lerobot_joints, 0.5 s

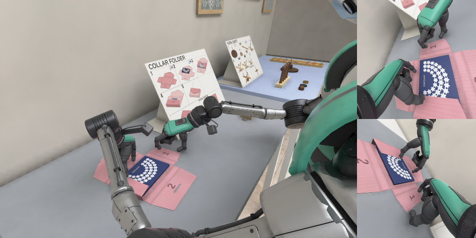R joints 38 36 -45 108 37 -52 5, 536 -54 831, 25 9 -97, 70 67 24, 37, tips 14 12 113, 15 83 115, 6 44 74, -10 40 66, -21 39 60. L joints 52 25 -36 81 61 -77 -25, 573 99 842, -8 2 -100, -56 83 6, 46, tips 11 -6 122, 15 -89 124, 6 -44 74, -10 -40 66, -21 -39 60. Torso joints 235. Base. Camera 134 457 1289, 51 -73 -46, -81 -58 1
{"right_j1.pos": 37.6, "right_j2.pos": 36.1, "right_j3.pos": -44.8, "right_j4.pos": 107.7, "right_j5.pos": 36.8, "right_j6.pos": -51.7, "right_j7.pos": 4.9, "right_grip.pos": 38, "right_thumb_x.pos": 14.2, "right_thumb_y.pos": 11.7, "right_thumb_z.pos": 113.2, "right_index_x.pos": 15.0, "right_index_y.pos": 83.1, "right_index_z.pos": 114.7, "right_middle_x.pos": 5.8, "right_middle_y.pos": 43.8, "right_middle_z.pos": 74.0, "right_ring_x.pos": -9.9, "right_ring_y.pos": 39.8, "right_ring_z.pos": 66.0, "right_little_x.pos": -21.2, "right_little_y.pos": 38.5, "right_little_z.pos": 59.7, "left_j1.pos": 51.5, "left_j2.pos": 25.1, "left_j3.pos": -36.4, "left_j4.pos": 81.3, "left_j5.pos": 60.5, "left_j6.pos": -77.0, "left_j7.pos": -25.4, "left_grip.pos": 47, "left_thumb_x.pos": 11.3, "left_thumb_y.pos": -6.0, "left_thumb_z.pos": 122.4, "left_index_x.pos": 15.1, "left_index_y.pos": -89.1, "left_index_z.pos": 124.1, "left_middle_x.pos": 6.1, "left_middle_y.pos": -43.9, "left_middle_z.pos": 74.4, "left_ring_x.pos": -10.0, "left_ring_y.pos": -40.0, "left_ring_z.pos": 65.7, "left_little_x.pos": -21.5, "left_little_y.pos": -39.3, "left_little_z.pos": 59.6, "t1.pos": 235.1, "forward.pos": 0.0, "left.pos": 0.0, "turn_left.pos": 0.0}

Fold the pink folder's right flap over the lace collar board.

{"right_j1.pos": 37.7, "right_j2.pos": 35.0, "right_j3.pos": -45.3, "right_j4.pos": 107.2, "right_j5.pos": 35.7, "right_j6.pos": -51.9, "right_j7.pos": 5.4, "right_grip.pos": 40, "right_thumb_x.pos": 15.7, "right_thumb_y.pos": 10.1, "right_thumb_z.pos": 113.3, "right_index_x.pos": 14.9, "right_index_y.pos": 83.2, "right_index_z.pos": 114.7, "right_middle_x.pos": 5.8, "right_middle_y.pos": 43.8, "right_middle_z.pos": 74.7, "right_ring_x.pos": -9.5, "right_ring_y.pos": 40.4, "right_ring_z.pos": 65.7, "right_little_x.pos": -20.9, "right_little_y.pos": 38.6, "right_little_z.pos": 59.6, "left_j1.pos": 50.8, "left_j2.pos": 25.3, "left_j3.pos": -36.1, "left_j4.pos": 81.1, "left_j5.pos": 61.0, "left_j6.pos": -76.0, "left_j7.pos": -26.3, "left_grip.pos": 47, "left_thumb_x.pos": 11.0, "left_thumb_y.pos": -6.3, "left_thumb_z.pos": 122.5, "left_index_x.pos": 15.2, "left_index_y.pos": -89.0, "left_index_z.pos": 124.2, "left_middle_x.pos": 6.1, "left_middle_y.pos": -43.8, "left_middle_z.pos": 73.7, "left_ring_x.pos": -10.1, "left_ring_y.pos": -40.5, "left_ring_z.pos": 66.1, "left_little_x.pos": -21.0, "left_little_y.pos": -39.6, "left_little_z.pos": 58.9, "t1.pos": 234.6, "forward.pos": 0.0, "left.pos": 0.2, "turn_left.pos": 0.0}
